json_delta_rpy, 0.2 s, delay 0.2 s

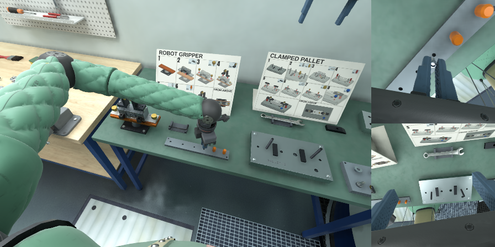R 860 -351 1328, 0 0 -100, 0 -100 0, 110. L 571 -8 913, 0 0 -100, -93 -37 0, 8. Base. Head 8 49. Camera 143 8 1556, 64 10 -77, 15 -99 0

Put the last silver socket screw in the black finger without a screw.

{"right": {"position": {"x": -0.2, "y": 0.4, "z": 0.2}}, "left": {"position": {"x": 6.0, "y": 18.4, "z": 13.0}, "rotation": {"roll": 0.0, "pitch": -0.1, "yaw": 13.7}, "grip": 0.00}}
